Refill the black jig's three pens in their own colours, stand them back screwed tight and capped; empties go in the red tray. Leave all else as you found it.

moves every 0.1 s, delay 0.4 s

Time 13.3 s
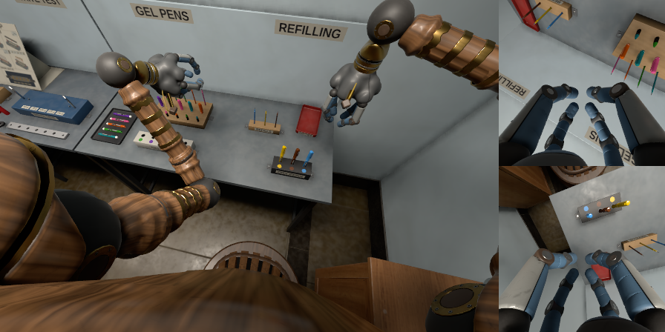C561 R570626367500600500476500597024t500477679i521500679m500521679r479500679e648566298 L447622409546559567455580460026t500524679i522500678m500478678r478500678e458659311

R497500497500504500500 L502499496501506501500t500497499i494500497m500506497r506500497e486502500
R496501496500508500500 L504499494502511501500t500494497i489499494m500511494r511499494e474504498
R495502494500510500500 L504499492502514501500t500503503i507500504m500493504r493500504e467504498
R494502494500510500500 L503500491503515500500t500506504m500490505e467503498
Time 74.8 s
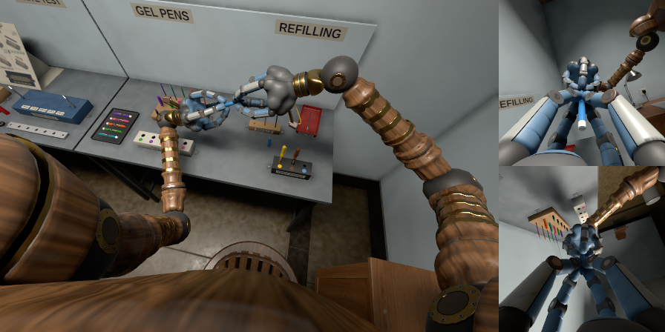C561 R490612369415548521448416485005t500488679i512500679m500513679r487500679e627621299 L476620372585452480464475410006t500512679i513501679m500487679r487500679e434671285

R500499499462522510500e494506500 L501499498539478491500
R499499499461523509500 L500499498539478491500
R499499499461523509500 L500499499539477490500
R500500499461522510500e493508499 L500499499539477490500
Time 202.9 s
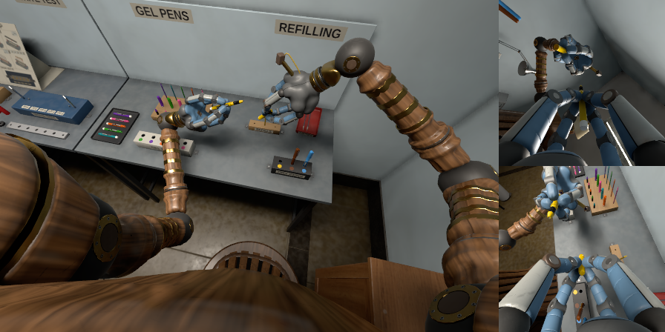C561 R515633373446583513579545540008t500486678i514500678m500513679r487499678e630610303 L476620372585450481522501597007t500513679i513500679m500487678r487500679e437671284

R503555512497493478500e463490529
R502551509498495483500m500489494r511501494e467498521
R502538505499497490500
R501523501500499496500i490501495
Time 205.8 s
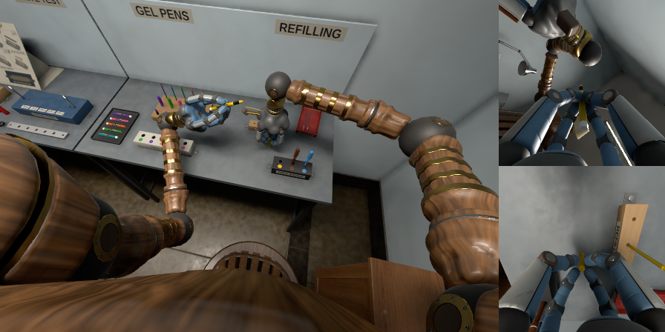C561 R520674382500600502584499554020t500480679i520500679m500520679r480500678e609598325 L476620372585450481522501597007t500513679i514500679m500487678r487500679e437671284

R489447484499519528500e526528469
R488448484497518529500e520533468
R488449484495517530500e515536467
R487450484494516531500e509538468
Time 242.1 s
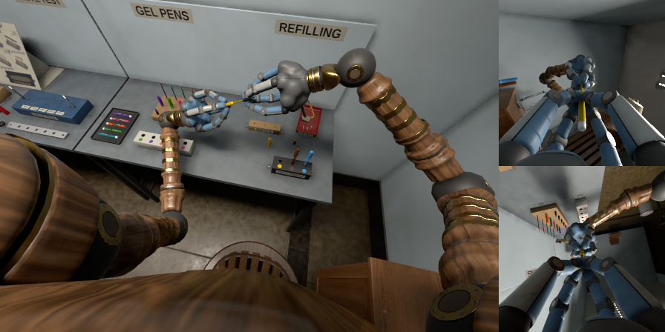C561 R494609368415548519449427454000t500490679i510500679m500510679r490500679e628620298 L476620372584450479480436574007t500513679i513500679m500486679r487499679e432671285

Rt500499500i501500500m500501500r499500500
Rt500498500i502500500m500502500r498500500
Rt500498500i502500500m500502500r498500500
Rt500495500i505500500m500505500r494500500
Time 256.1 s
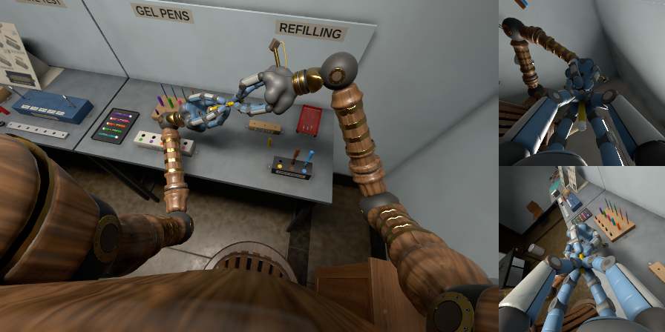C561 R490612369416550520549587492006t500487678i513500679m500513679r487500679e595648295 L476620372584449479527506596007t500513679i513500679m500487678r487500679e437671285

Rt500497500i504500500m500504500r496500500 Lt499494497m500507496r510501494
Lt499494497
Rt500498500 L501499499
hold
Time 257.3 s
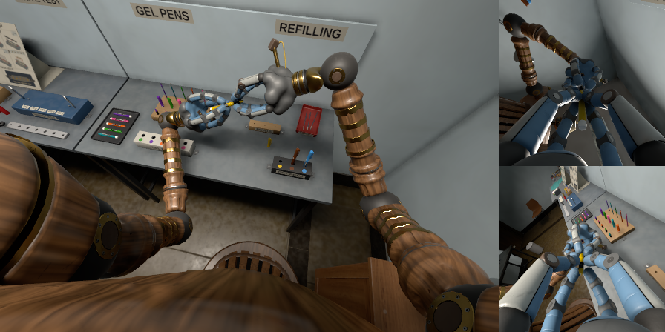C561 R490612369416550520554582520018t500481679i518500679m500519679r482500679e598646295 L476620372584450480539530587007t500513679i514500679m500486678r487500679e436671285

R500499499539478491500 L500499499461522510500t499492496
R500499499539478491500 L500499499461522510500t499492496
R501499499539477491500e510493501 L500498498462522511500t499492495r513500493
R500500499539477491500 L500498499462522511500
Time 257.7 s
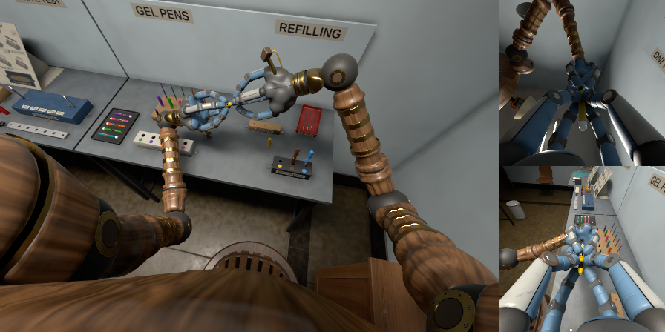C561 R490612369415549520545545577018t500481679i518500679m500519679r482500679e602644295 L476620372586453480551577539006t500512679i513500679m500487678r487500679e435671285

R501500499539477492500 L501499499462522510500
R500499498539477492500e509494502 L500499499462522510500t499493496i489499494
R500499499539478491500 L500499499461522511500t499493496r513501493
R500499499539478491500 L501499499461522511500
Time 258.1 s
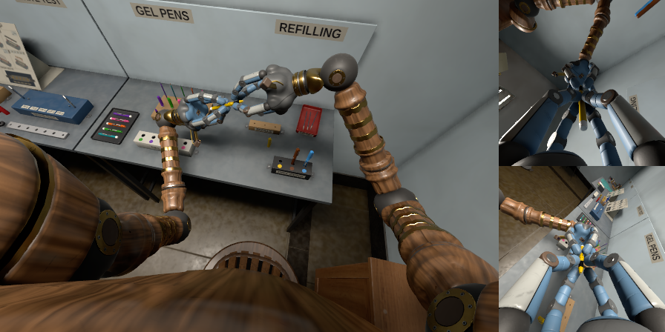C561 R490612369415549520515486598018t500481679i518500679m500519679r482500679e606642295 L476620372586454479539588472006t500512679i513500679m500486678r487500679e434671286

R501499499539478491500 L501499499462522510500t499493496
R501500499539478491500e509492501 L500499499462522510500t499492496
R500500498539478491500 L500500499461522511500t499492496i489500494
R500500498539478491500 L500500499461522511500t499492496
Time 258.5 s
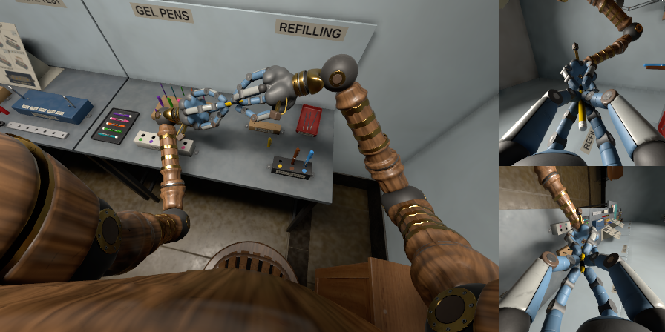C561 R490612369415548520479433571018t500481679i518500679m500519679r482500679e609639296 L476620372586455477507557418007t500512679i513500679m500486678r487500679e433670288

R500499499539478491500 L501499499462522510500t499492496
R501499499539478491500e508492502 L501499499462522510500t499492496
R501500499539478491500 L500499499461522510500t499492496
R500500498539478492500 L500500499461522511500t499492496
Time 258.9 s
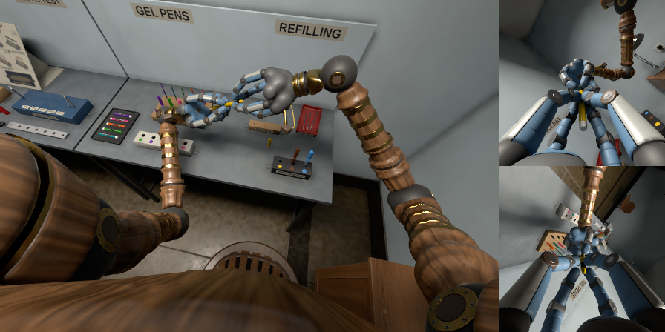C561 R490612369415548520453412511018t500481679i518500679m500519679r482500679e612637296 L476620372585455475471499404006t500512679i513500679m500486678r487500679e433670289

R500499498539478492500e507493501 L501500499462522511500t499492495
R500499499539478491500 L501499499462522510500t499492495
R500500499540478491500 L500499499461522510500t499493496
R500500499540478491500 L500500499461522511500t499493496
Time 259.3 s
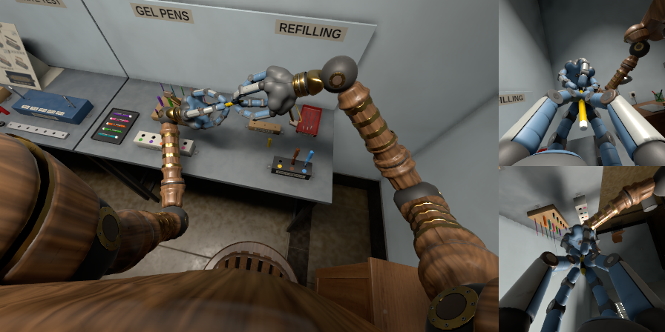C561 R490612369414548520450433445018t500481679i518500679m500519679r482500679e615634296 L476620372584452473447443437006t500512679i513500679m500486678r487500679e432670289

R501499499539479492500e507493501 L500500498462522511500t499493496
R500499499539479492500 L501499498462522511500t499493496
R500500498537480492500e508492501 L501499498464520510500t499492496r513500493
R500499499534482493500e511487502 L500500498467518509500t499492496
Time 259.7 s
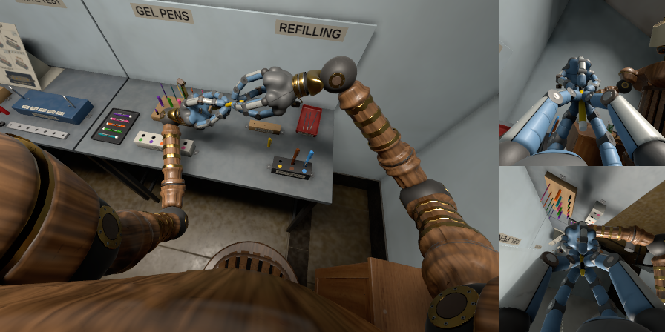C561 R490613369414548520475495403018t500481679i518500679m500519679r482500679e618631297 L476620373583450474450414508006t500512679i513500679m500486678r487500679e432670288

R501499499524487495500 L500500498477513506500t499492496
R501499499511494497500 L500499499490506503500t499492496
R500500498 L500499499t499492495
Lt499494496i491500495m501509496r511501494
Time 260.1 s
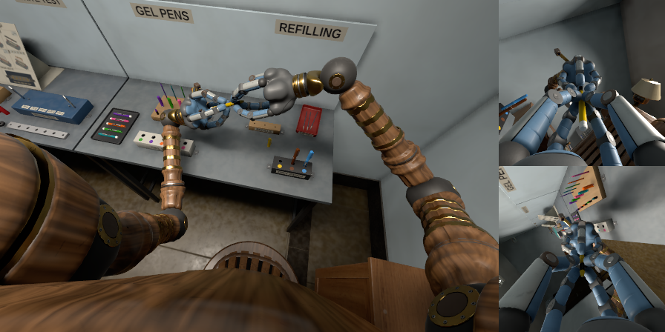C561 R490613369414547520503544410018t500481679i518500679m500519679r482500679e623627297 L476620372583449476471426560006t500512679i513500679m500486678r487500679e432670286

Lt499495497i493500496m501507497r510501495
Rt500505500i494500499m500494499r506500499 Lt499495497
Lt499495497r510501494
Rt500505500i494500500m500494500r506500500 Lt499495497
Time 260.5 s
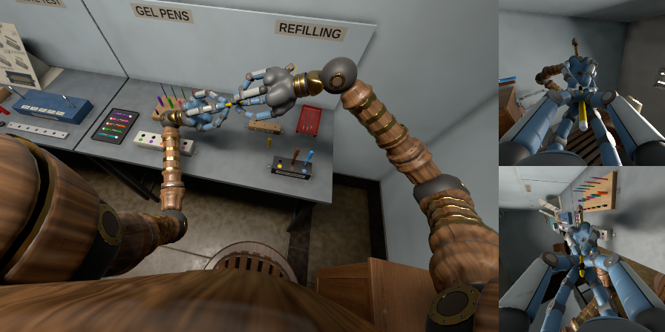C561 R490613369414547520513557419018t500481679i518500679m500519679r482500679e623626297 L476620372583449477480435573007t500512679i513500679m500486678r487500679e432670286

Rt500505500i495500500m500495500r505500500
Rt500503500i500499500m500500499r500500499
Rt500503498i495500496m500495496r506500496
Rt500504497i492500495m500492495r509500495
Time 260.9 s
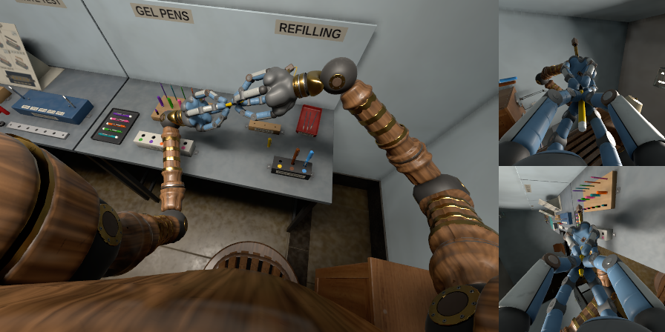C561 R490613369414547520512557419009t500485679i514500679m500514679r486500679e623626297 L476620372583449477480435573007t500513679i514500679m500486679r487500679e432670286

hold
R500499499493504502500i494500497r508500496 L500499499506496498500
R500499499482510504500 L500499499518490496500
R500499499472515506500 L500499499529484494500t499494497i491499496m500508496e495498506
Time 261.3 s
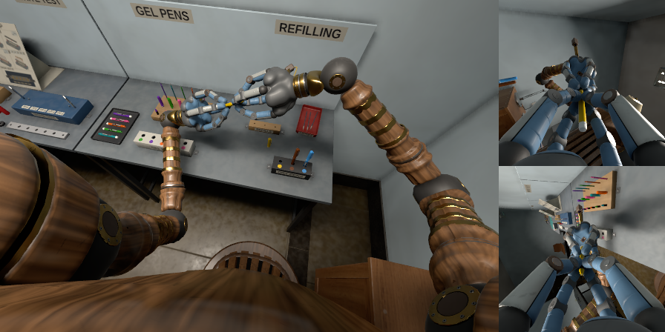C561 R490613369414547520512557419007t500487679i513500679m500513679r486500679e623626297 L476620372583449477480434573007t500513679i514500679m500486679r487500679e432670286

R500499499465520508500 L500499499536480492500t499493497i490499495m499510495r511500494
R500499499461522508500e496503501 L499499499540478492500t499492496i488499494m499511494r513500493
R500499498460522508500 L500498499541478492500t499492495
R500499499460522508500 L500498499541478491500t499493496
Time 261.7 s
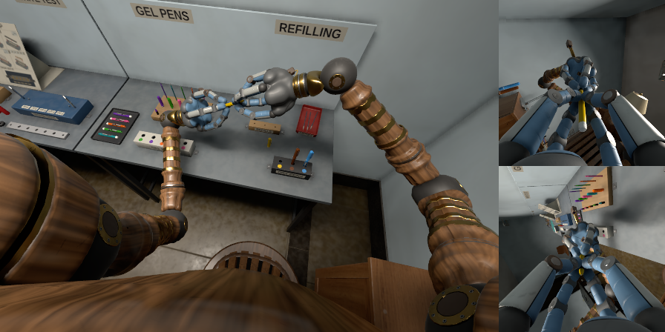C561 R490613369414547520498535406006t500487679i512500679m500513679r487500679e622627297 L476620372583450476467420551007t500512679i514500679m500486679r487500679e431670287

R500499499460522509500e494505501 L500499498541478491500t499493496i489500494
R500499499460522509500 L499499498541478492500t499493496
R500499499460522508500 L500499498541478492500
R500499499460522508500e494504501 L500499498541478491500
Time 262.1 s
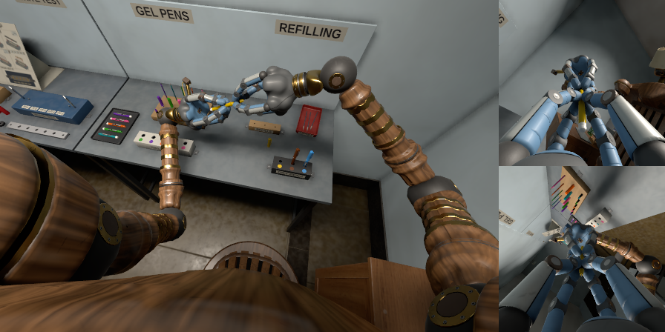C561 R490613369415548520464474410006t500487679i512500679m500513679r487500679e620629297 L476620372586455475450415482006t500512678i513499679m499486679r487499679e431670288

R500500499460522509500 L500499498541478491500
R500500499460522509500e494505500 L500499499541477491500
R500499499460522508500 L500499499541477491500
R500499499460522508500t500504497m501494497r507501496 L500499498541478492500t499493496m501512493
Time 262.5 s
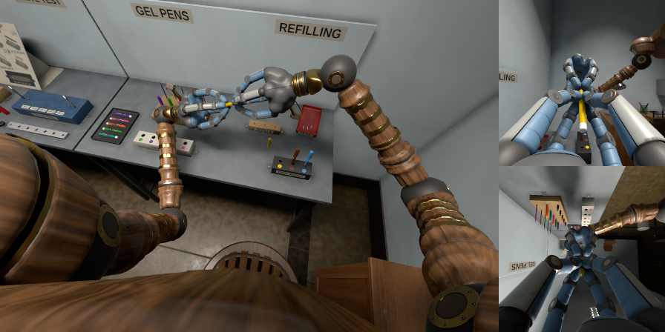C561 R490613369415549519448425459006t500487679i512500679m500513679r487500679e617632298 L476620372588458478458453422007t500512679i513500679m499486679r487500679e432670287

R500499499460522509500 L500500498541478492500
R500500499461522509500e494505499 L500500498540478491500
R500499499461522508500 L500499498540478491500
R501499498461521508500 L500499499539478492500
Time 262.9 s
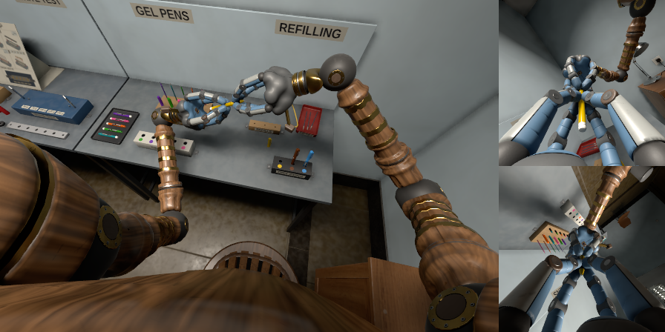C561 R489613369415549518457414528006t500487679i512500679m500513679r487500679e614634297 L476620372590459483488515402006t500512679i513500679m499486679r487500679e433671284

R500499498462521509500e475520495 L501500499539479492500
R500499499462521508500e456533492 L500500499539479492500
R499500499462521508500e447534492 L499500499539478492500
R499500499462521508500e449528492 L499500499539478491500
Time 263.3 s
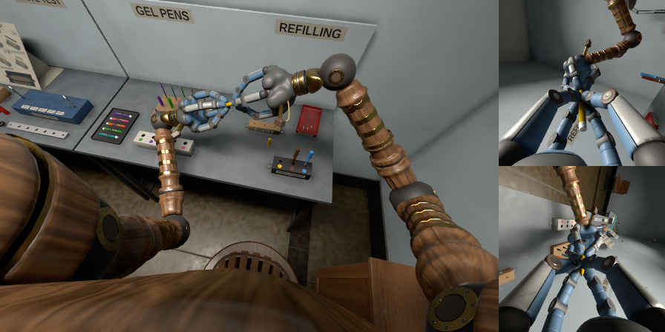C561 R489612369414548517481440577006t500487678i512500679m500513679r487500679e611637297 L476620372589457487519563425006t500512679i513500679m500487678r487500679e434672281

R500500498462521508500 L500500499539478491500
R501500498462522508500 L501500499539478492500
R502499498462522508500 L502499499539478492500
R501499498462521508500 L501499499539478492500
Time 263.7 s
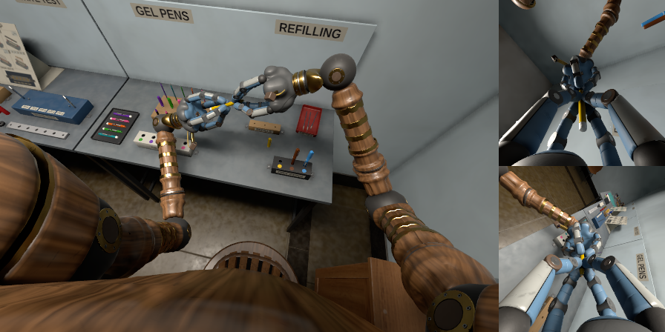C561 R489613370413547517515494599006t500487678i512500679m500513679r487500679e590650293 L476620372587453489545588484006t500512679i513500679m500487678r487500679e436672279

R500499498461521508500 L500500499539478492500
R500499499461521508500 L500500499539479492500
R500499499462521508500 L500499499539479492500
R501500499464521508500 L500499500538479492500
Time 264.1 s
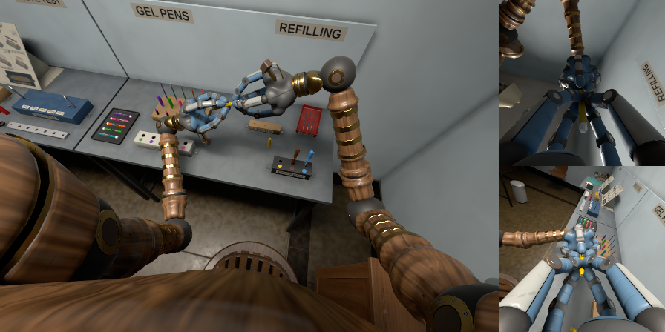C561 R489613370413546518542551575006t500487678i513500679m500513679r487500679e585653292 L476620372585448488550571550006t500512679i513500679m500487678r487500679e436672280

R501500498468519507500 L501499499533481493500
R501499498476514505500 L501499499525486495500
R500499498488507503500 L500499499513493497500
R500499499t500503498i493500496m499494497r507501496
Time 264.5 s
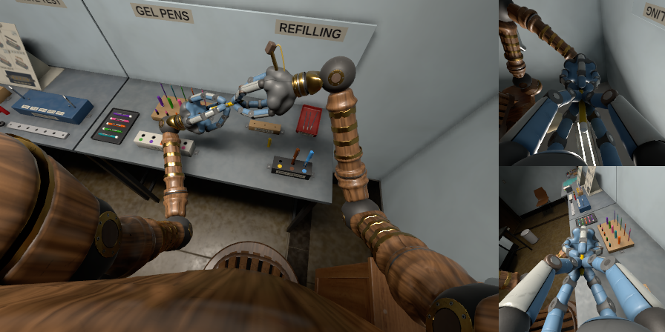C561 R489613370413546518549585517006t500487678i513500679m500513679r487500679e581655291 L476620372583446484532521593006t500512679i513500679m500487678r487500679e436672282

Lt499494497i490500495m501509495r511501494
Lt499495497i492500496m501508496r509501495
Lt499495497r510501495
Lt499495497
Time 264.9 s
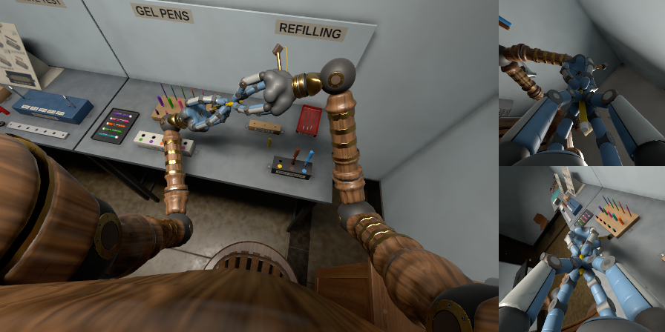C561 R489613369413546519543589483006t500487678i512500679m500513679r487500679e580656290 L476620372582446481515490598006t500512679i513500679m500487678r487500679e436671284

R502499498 Lt499495497r510500495
hold
hold
hold
Rt500502499i496500498m500496498r504501498
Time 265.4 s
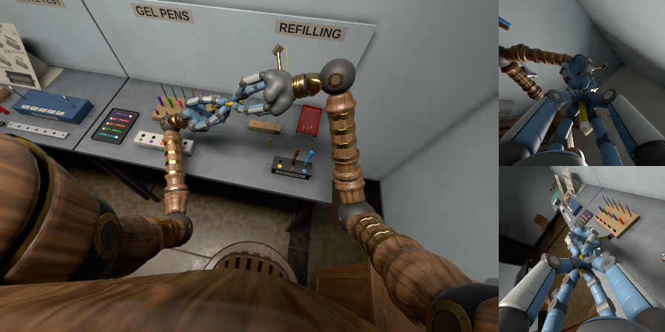C561 R489613369413546519543589484006t500487678i512500678m499513679r487500679e580656290 L476620372582446481516490598007t500513679i514500679m500486679r487500680e437671284

Rt500501500i499500500m500499500r501500500
Rt500499500i501500500m500501500r499500500
Rt500498500i501500500m500502500r499500500
Rt500498499i502500499m500502499r498500499
Rt500497500i503500500m500503500r497500500
Ri503500500m500503500r497500500
Ri502500500
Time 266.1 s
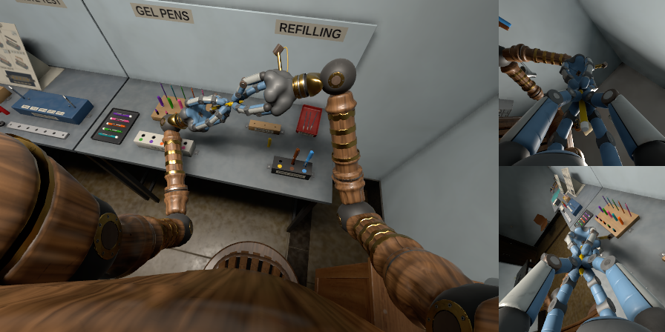C561 R489613369413546519543589484009t500485678i514500679m500514679r485500679e580656290 L476620372582446481516490598007t500513679i514500679m500486679r487500680e436671284

R500499499504498499500i502500500m500502500r498500500 L501499498496502501500
R500499499514493497500i502500500 L501499498486508504500
R501499498524487494500t500499500 L501499499476514506500
R501499498532483492500e510496503 L501499499468519508500t499494497i491499495m500509495r511500494
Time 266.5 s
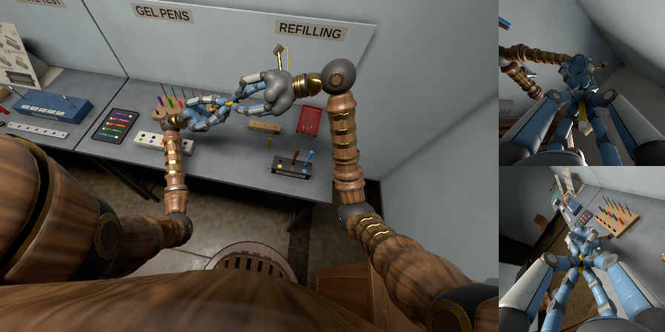C561 R489613369413546519543589484015t500482678i517500679m500517679r483500679e580656290 L476620372582446481516490598007t500513679i514500679m500486679r487500680e436671284

R501499498537480491500 L500499498463522510500t499493497i489499494m500511494r512500493
R501499498539479490500 L500499498462523510500t499493496i488499493r513500492
R500498498539479490500 L500499499461524509500t499493496
R500498498539479491500 L501499499461524510500t499493496i488500493r512500493
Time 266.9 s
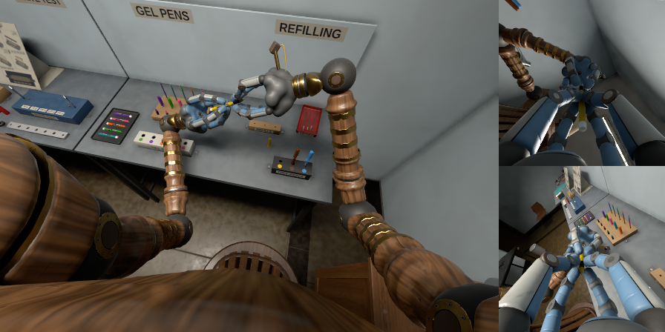C561 R489613369414547520551581530017t500482678i518500679m500518679r481500679e582655291 L476620372584448483537532587007t500513679i514500679m500486679r487500679e436672283

R500499499539479491500 L501499499461523510500t499493496
R501499499539479490500e511494503 L500498499461523510500
R501499498539478489500 L500498499461523510500
R501499498539478490500 L501499499462523510500e494498506
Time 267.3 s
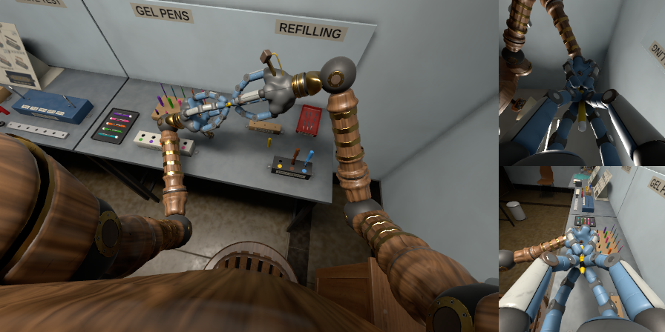C561 R489612369414548520543545578017t500481678i518500679m500518679r481500679e585653291 L476620372585450483552574543007t500513679i513500679m500487679r487500679e436672283

R500499498538479490500 L501499499462523509500
R500499498533481491500 L499499499466520508500
R501499499527484493500t500501500i499500500m500499500r502500499 L500499498473517507500
R501499499516491496500t500504500i496500500m500495500r505500499 L501499499484510504500
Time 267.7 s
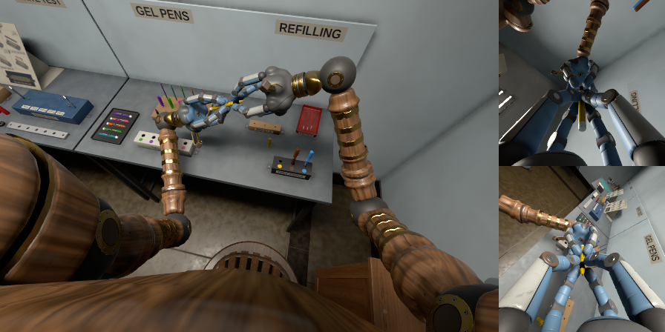C561 R489613369415548521516485598017t500481678i518500679m500518679r481500679e589652292 L476620372586453482542587475007t500513679i513500679m500487679r487500679e434671284

R500499499506497498500r505500500 L501499499494504502500
R500499498t500504500i495500500m500495500r504500500 Lt499494497i490499495m501510494r511501494
Rt500504500i495500500m500495500r505500500 Lt499496498i492499496m501508495r509501495
Rt500504500i495500500m500495500r505500500 Lt499495498
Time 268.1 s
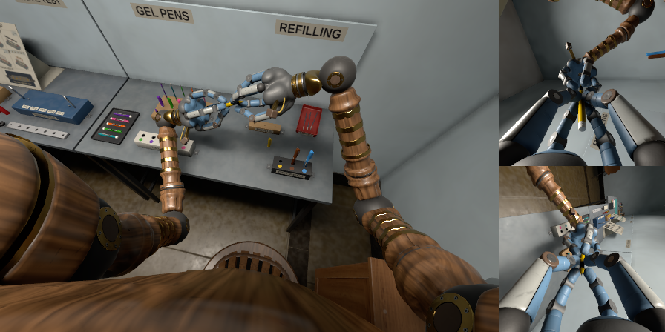C561 R489613369416549521491447584015t500483678i517500679m500517679r483500679e592650293 L476620372586454480523572434007t500512679i513500679m500487679r487500679e433671285

Rt500501499i497500498m501497498r503500498 Lt499495497
Rt500504497i493500495m501492495r507500495 Lt499495497
R500499499499500501500 L501499499501499499500
R501499499490506503500m500493496 L501499499510494497500
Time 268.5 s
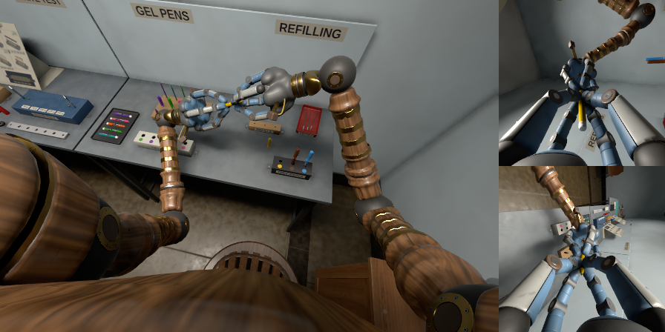C561 R489612369416550522490446584007t500487679i513500680m499513680r487500680e592650293 L476620372587454480522571433007t500513679i513500679m500487678r487500679e433671285

R501499499479513505500 L500500498521487495500
R500499498470518508500e495502500 L500500498530482493500t499494497i490500495m500509496r511500495
R500500498465521509500 L500499499536479491500t499493497i489500494m500510495r512500494
R501499499462522510500 L500499499538478490500t499493496i488500493m500511494r513500493
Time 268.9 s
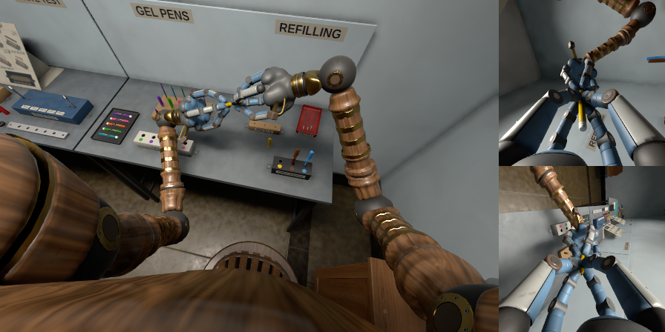C561 R489612369416549521494452587006t500487678i513500679m500512679r487500679e591651293 L476620372586454480526575439007t500513679i514500679m500487678r487500679e434671285

R501499499462522510500 L501500498538478490500t499493496
R501500499462523510500 L501500499538477490500t499493496m502511494r513499493
R500500498462523510500 L500499499538477490500t499493496i489502494m504511494
R500499498462523510500m497494496r506497497e494502500 L500499499539477490500t499493496i489503494r512496493
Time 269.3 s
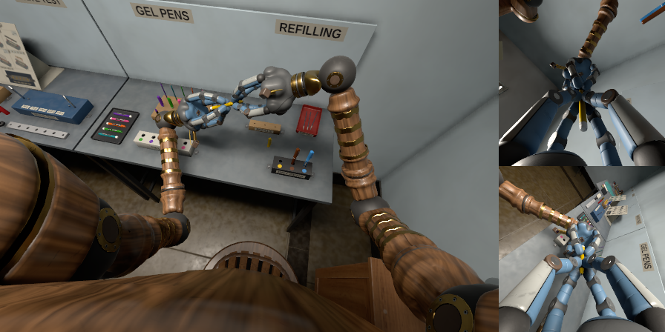C561 R489612369416549521526503597006t500487678i513500679m500512679r487500679e588652292 L476620372586452482548588494007t500513679i513499679m498487678r487501680e434671284

R501499499462523510500i494503497 L500500499539477491500t499493496i489504494
R501499499462523510500i495505497m495494496r505494497 L501499499538477491500t499493496i489506494m505511494r512495493
R500499498463522509500m496495497r505493497 L501499499537478490500t499493496r512494493
R500499498467519509500 L500499498533481491500t499493496
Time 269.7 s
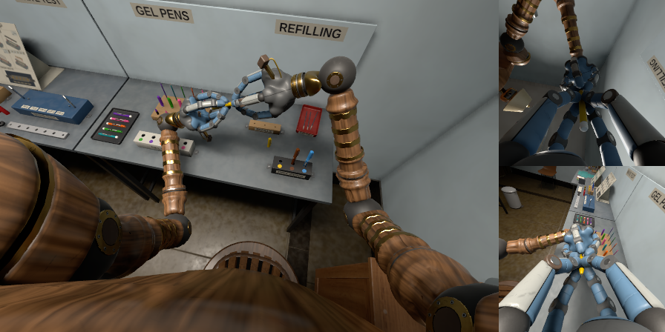C561 R489612369416549522552563557006t500486679i513497678m502512678r488503678e584654292 L476620372584449483549558565007t500513679i513497679m497487678r487503679e436671283

R501499499474515507500t500506497m497496499 L501499498526485494500t499493496i488506493
R501499498486508503500 L501500499514491497500t499493496
Lt498494496i489506494m505510494r510494494
Ri493502497m498494497r505499498 Lt499495497i491505495m504508495r507495496
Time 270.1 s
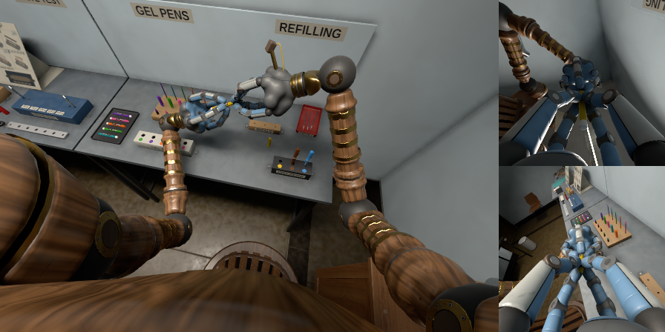C561 R489612369416549522550586499006t500486679i513500678m501511678r488500678e580655291 L476620372583447481528509596007t500513679i513498679m498487678r488502679e436671284

Lt499495497
Rt500503498i496501498m498496497r503499498 Lt499493497i489504494m503509495r508496495
Rt500501499i499500499m500499499r501499499 Lt499492496i487503493m502510495r510498495
Rt500499500i501500500m500501500r500500499 Lt499492496
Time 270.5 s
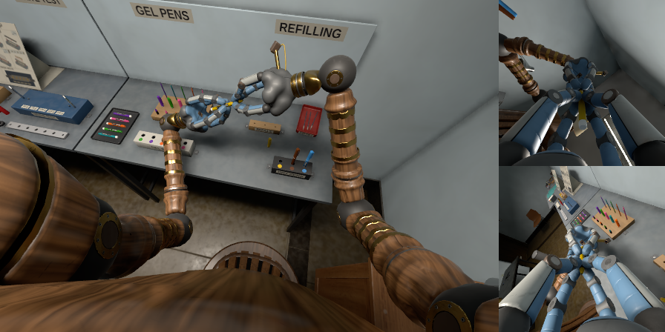C561 R489612369416550522549587491006t500487679i513500678m500512679r488498678e580655292 L476620372583447481523502597007t500513679i514500679m500487678r488500679e436671284

Rt500498500i502501500m500501500r499500500 Lt499494497i489503494m502508496r507499496
Rt500498500i502501500m499502500r498499500 Lt499494497i490502495m502507496r506499497
Rt500497500i503501500m499503500r497499500 Lt499494497r506500497
Rt500497500i503500500m500503500r497499500 Lt499494497i490500494r506501497
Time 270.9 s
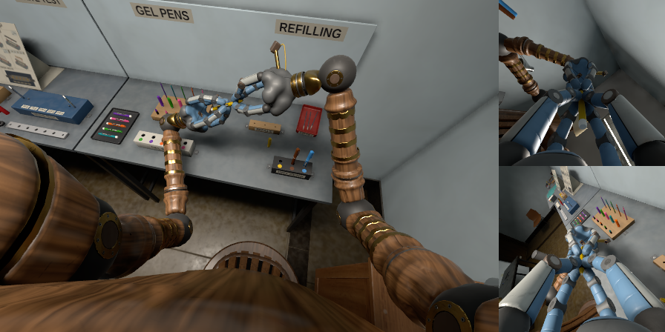C561 R489612369416550522549587491008t500486679i514499679m500514679r487499678e580655292 L476620372583447481523502597007t500513679i514501679m501487678r488498679e436671284

Rm500504500r497501500 Lt499494497i489499494m500507496r506502497
hold
hold
R500500499504498500500 L501499498497502501500
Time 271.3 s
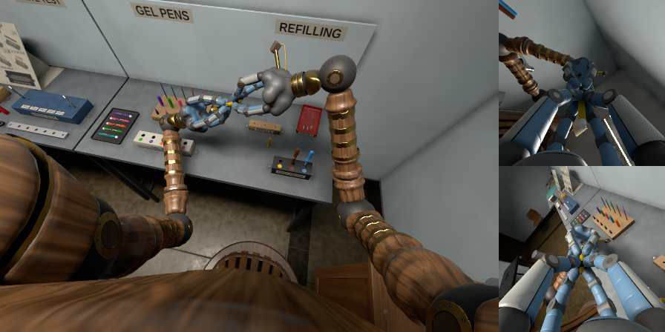C561 R489612369416550522549587491014t500483679i517500679m500516679r484498678e580655292 L476620372583447481523502597007t500513679i514502679m502487678r488498679e436671284

R500500499514492497500r499501500e506498500 L501499498486509504500t499494497r506503497
R501499499525485493500 L500499499475515506500
R501499498533481491500 L500498499468519508500t499493496i488499494m500508496r507503496
R501499498537478491500 L501498498463522510500t499492496i487499493m500509495r509502495
